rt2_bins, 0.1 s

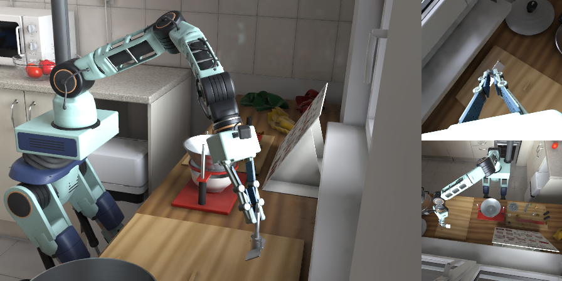R 661 -386 161, 40 -32 -86, -64 -77 -1, 11. Base. Camera 785 -1311 663, -22 91 -34, 97 25 3

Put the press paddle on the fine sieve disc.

0 120 146 137 128 128 128 242 128 128 128
